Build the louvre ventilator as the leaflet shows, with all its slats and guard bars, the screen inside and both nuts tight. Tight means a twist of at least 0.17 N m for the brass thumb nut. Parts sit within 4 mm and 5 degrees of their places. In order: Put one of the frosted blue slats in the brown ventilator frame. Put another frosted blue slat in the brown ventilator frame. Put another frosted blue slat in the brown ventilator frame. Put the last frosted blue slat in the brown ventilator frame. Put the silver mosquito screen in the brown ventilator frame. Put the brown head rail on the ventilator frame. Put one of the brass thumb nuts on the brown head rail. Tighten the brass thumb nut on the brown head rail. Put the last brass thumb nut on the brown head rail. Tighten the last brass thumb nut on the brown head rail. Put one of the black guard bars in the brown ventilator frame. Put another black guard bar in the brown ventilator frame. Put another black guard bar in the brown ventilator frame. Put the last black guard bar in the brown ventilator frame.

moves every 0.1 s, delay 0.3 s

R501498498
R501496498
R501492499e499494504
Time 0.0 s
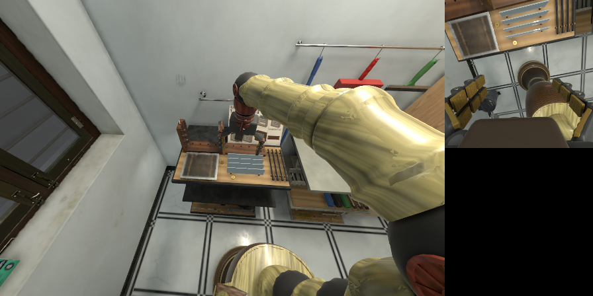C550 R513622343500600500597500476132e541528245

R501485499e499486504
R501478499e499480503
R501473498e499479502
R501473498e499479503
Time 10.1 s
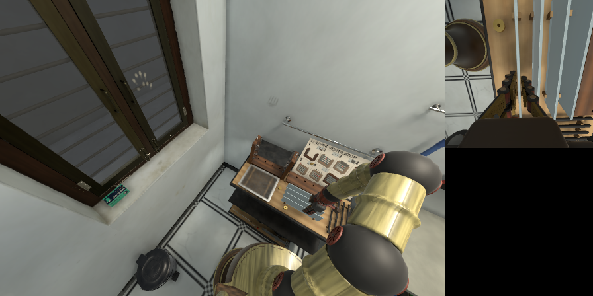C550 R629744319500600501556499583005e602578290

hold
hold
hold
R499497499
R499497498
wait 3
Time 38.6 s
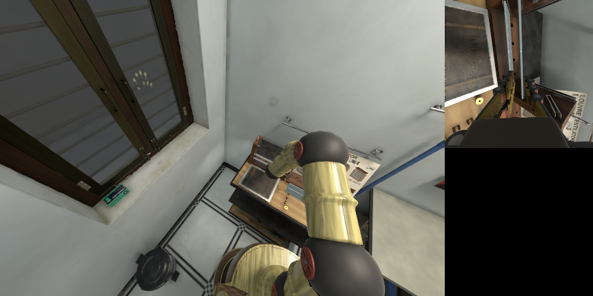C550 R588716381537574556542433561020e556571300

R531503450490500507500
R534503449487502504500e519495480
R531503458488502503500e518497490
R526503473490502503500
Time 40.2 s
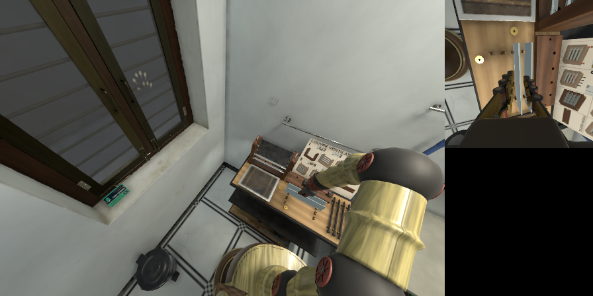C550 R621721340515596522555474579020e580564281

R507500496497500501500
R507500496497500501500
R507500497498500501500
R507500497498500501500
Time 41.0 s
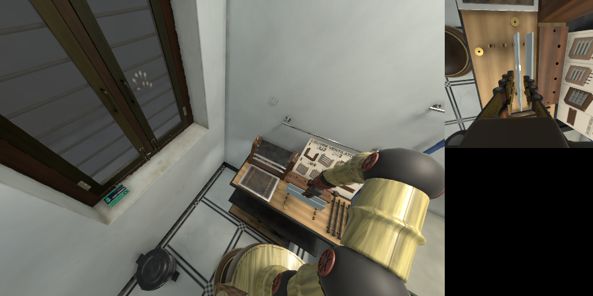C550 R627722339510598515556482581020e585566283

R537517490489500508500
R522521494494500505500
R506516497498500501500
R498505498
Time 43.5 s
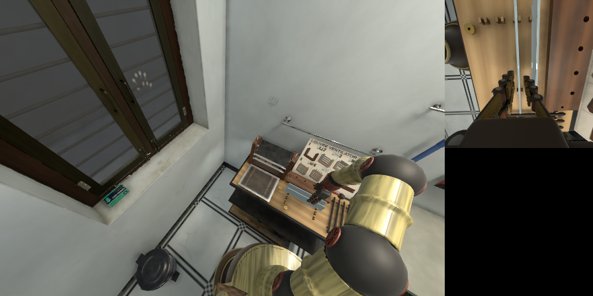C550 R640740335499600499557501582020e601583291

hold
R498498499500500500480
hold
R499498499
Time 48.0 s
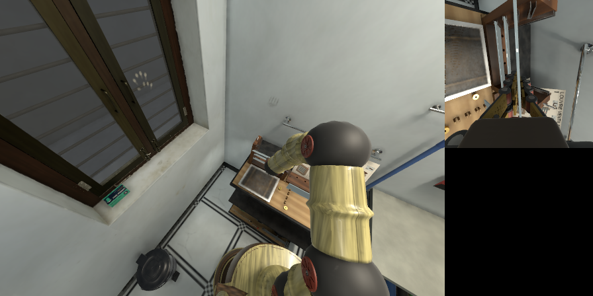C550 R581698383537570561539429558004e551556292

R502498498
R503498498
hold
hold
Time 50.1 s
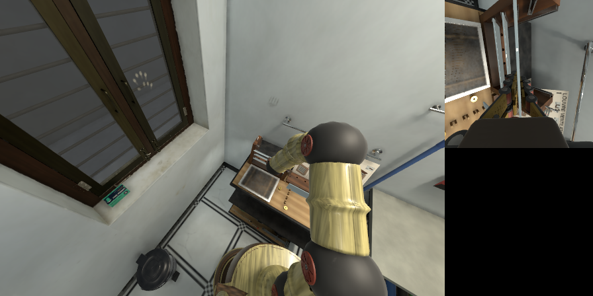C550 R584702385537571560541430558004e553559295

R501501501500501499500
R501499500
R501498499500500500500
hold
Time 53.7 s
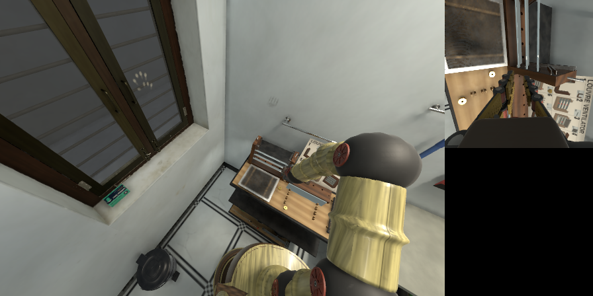C550 R597706362523584549548446569020e563555282

R527509479491501502500
R525508486493501502500
R523507488493501502500
R522507489493501502500
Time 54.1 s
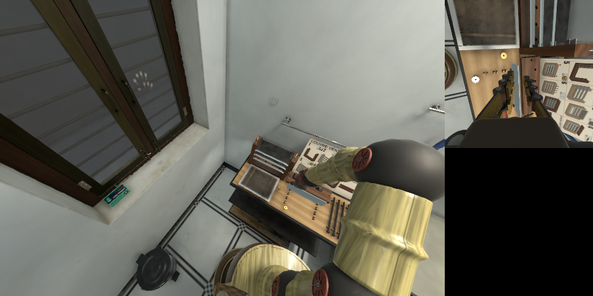C550 R608708349520591536552459575020e570554278

R521507490494501502500
R524509491493501503500
R537515494489501506500
R551523497486500508500
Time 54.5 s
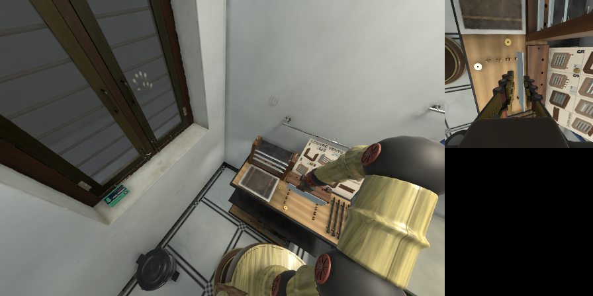C550 R617712345517595527554468578020e577556281

R556529499486500509500
R549530498488500509500
R530527498493500505500
R511522497497500501500
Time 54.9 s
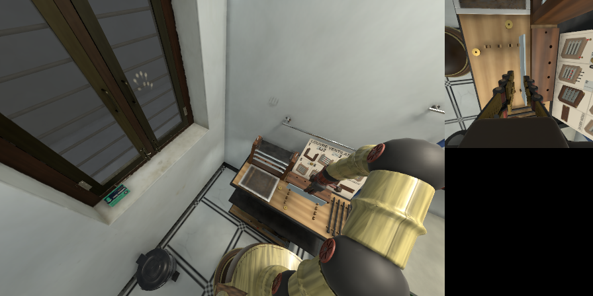C550 R632718343509599513556485581020e590564288

R499511498
hold
hold
hold
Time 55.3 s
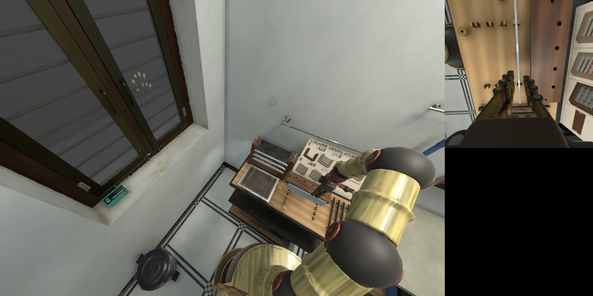C550 R645731341499600500557500582020e601579293

hold
hold
R498498500
R497498500
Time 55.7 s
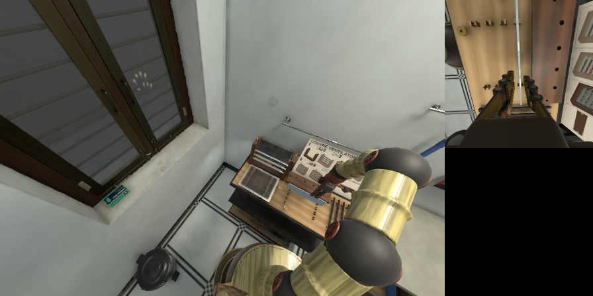C550 R646732342500600501557500582020e603579294

R497498500
hold
hold
R500506500
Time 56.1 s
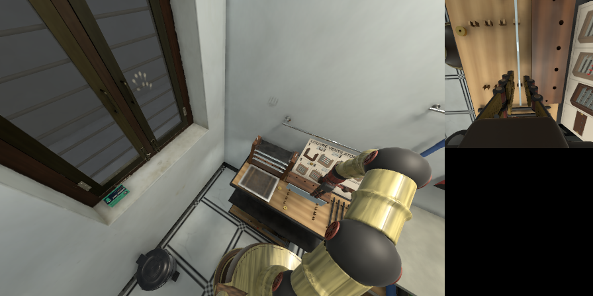C550 R645732342500600501557499582020e602579294

R500515500
R499520500500500501500
R499520500
R499517499500500500500
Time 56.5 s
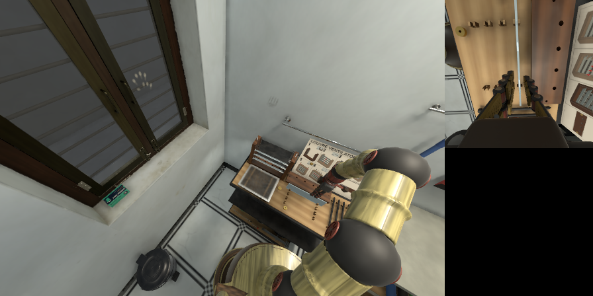C550 R645733343500600501557499582020e603580294

R498514498
R498507499
hold
hold
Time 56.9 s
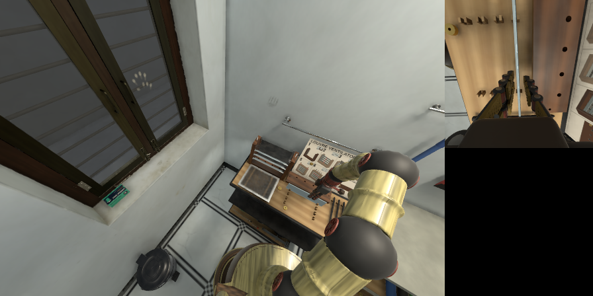C550 R645742342499600500557501582020e605587297

R499498499500500500480
hold
hold
hold
hold
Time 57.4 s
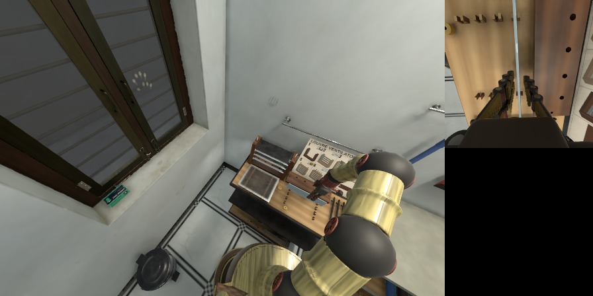C550 R645744343499600500557500582020e606589298

hold
hold
hold
hold
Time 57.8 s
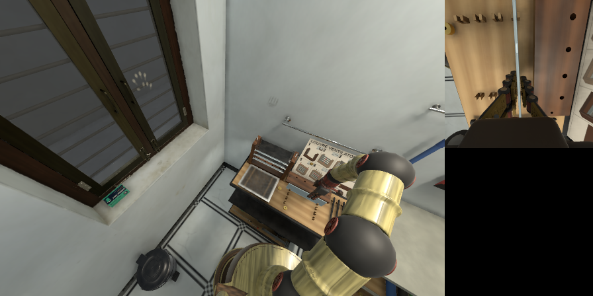C550 R645744343499600500557500582005e606589298

hold
hold
hold
R498497499
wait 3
R499482498
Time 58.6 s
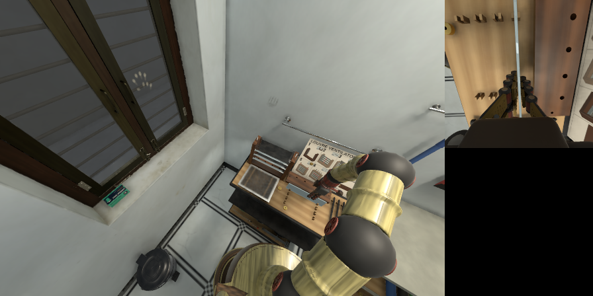C550 R645744342499600500557500582004e606589298

R497465498501500499500
R491448498503500498500
R481441496504500497500
R470441495507500494500
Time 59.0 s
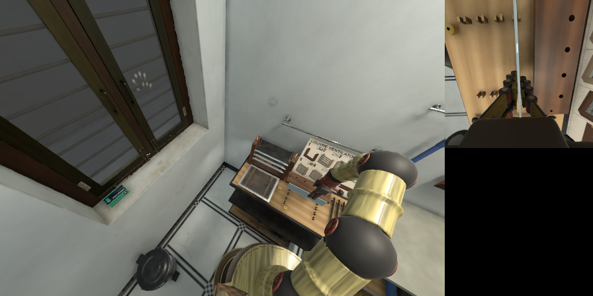C550 R645741342500600500557500582004e605587296

R460446495510500492500
R455450495512500492500
R454451496513500492500
R453454503513499494500
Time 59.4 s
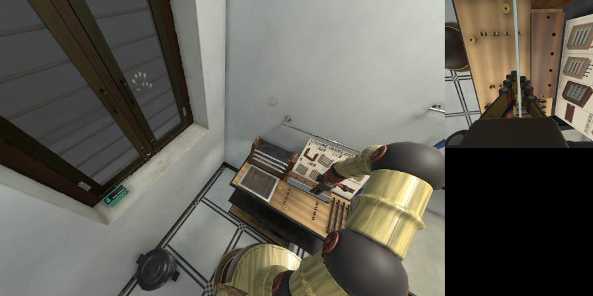C550 R636718341507599509556488582004e593567288

R452457512514498495500
R451463524515497496500
R452470532515497498500
R462480531512498499500
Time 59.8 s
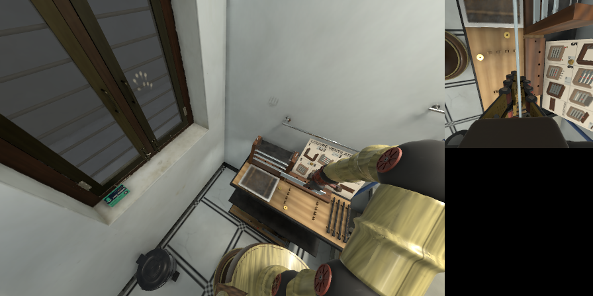C550 R618698342519594528553466578004e574549273

R472488526508498498500
R477492522505499498500
R480492521505500497500
R479492523505500497500
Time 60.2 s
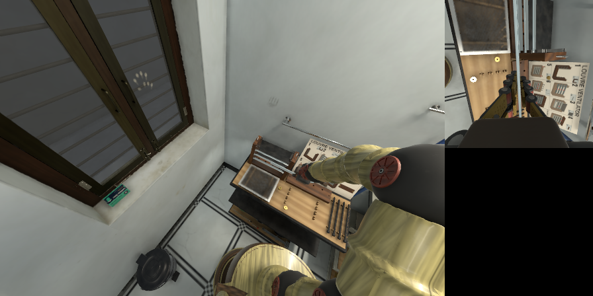C550 R602688353522586546549450571004e562543266

R470487531508500495500
R463484537509501492500
R464487540509502491500
R471494538509501493500
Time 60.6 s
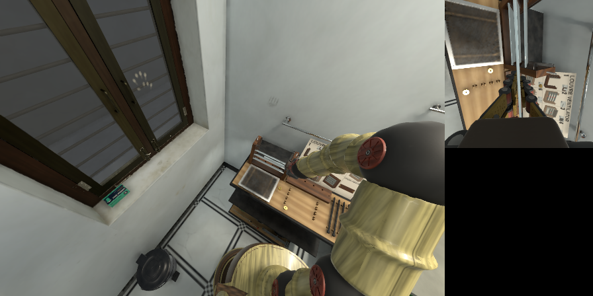C550 R593686362526582551546443568004e559540272

R486502530
R501509519503500500500
R508507509
R507503502
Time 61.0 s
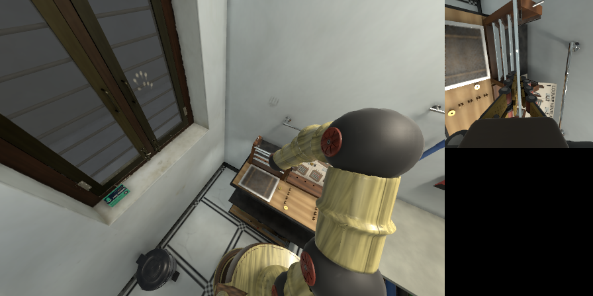C550 R580682378537571559540430559004e551542282

hold
R500498498501500500500
hold
hold
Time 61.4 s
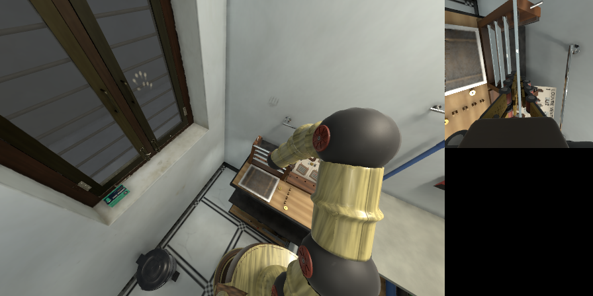C550 R581686382536571560540430559004e550546287

hold
hold
R502498498
R503498497
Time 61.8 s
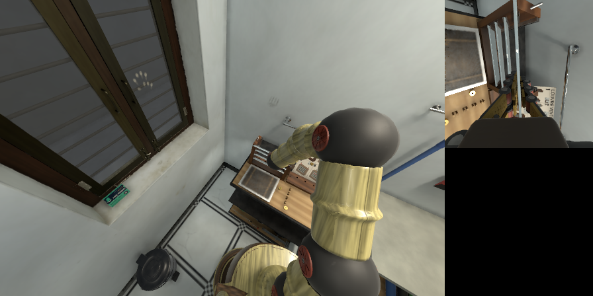C550 R581686383537571561540429558004e551546288

R503498497
R502498498
hold
R501498499
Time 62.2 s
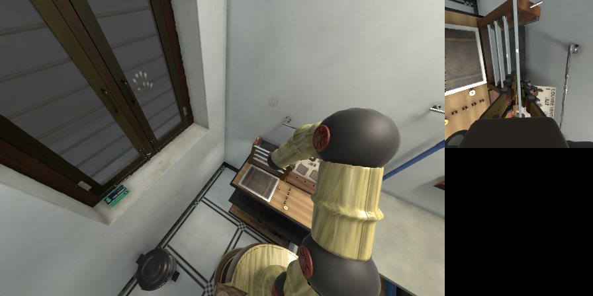C550 R582686382537571561540429558004e551546288

hold
R501499500
R502500501
R502500502
R502500501500500501500
R502501501
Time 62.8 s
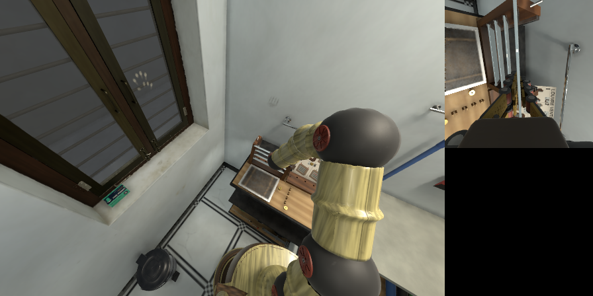C550 R582686383537571561540429558004e551546288

R503501501
R503501501
R503501502
R504501500
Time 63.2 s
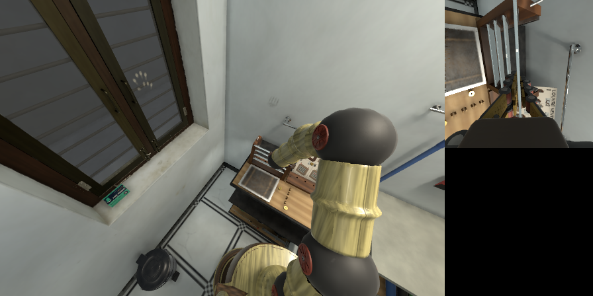C550 R582687384536571560540430559004e552547289

R505500498
R504500499
R503501501500501499500
R502502502
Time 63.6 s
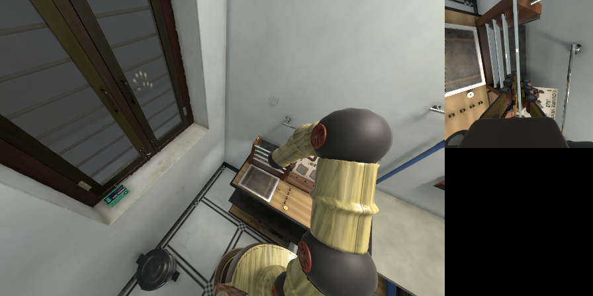C550 R584689385536571560540430559004e552548291

R502502502500502499500
R502501502500501499500
R502501502499501499500
hold
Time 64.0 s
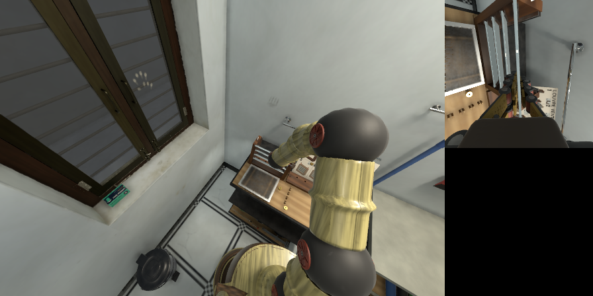C550 R585690386537571560540430559004e553549293

hold
R501498499
hold
hold
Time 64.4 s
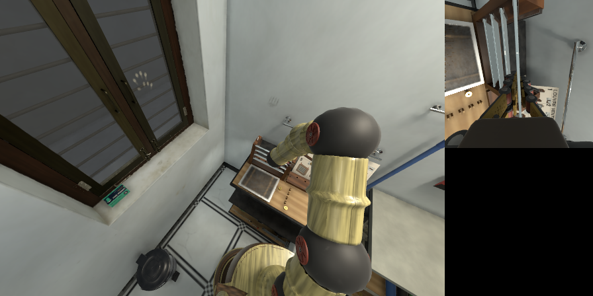C550 R585691387540571558540430559004e552550295

hold
hold
R499498499
hold
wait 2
